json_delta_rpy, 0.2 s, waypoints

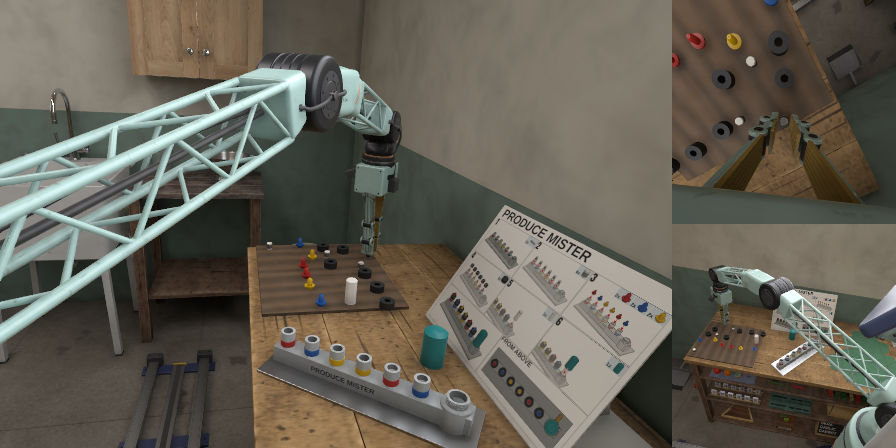R 1067 351 908, 0 0 -100, 96 27 0, 22. Base. Camera 114 -346 1374, 71 62 -33, 67 -74 6

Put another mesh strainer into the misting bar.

{"arm": {"position": {"x": 0.0, "y": 0.0, "z": 0.2}, "grip": 0.06}, "base": {"forward": -0.1, "left": 0.0, "turn_left": 0.0}}
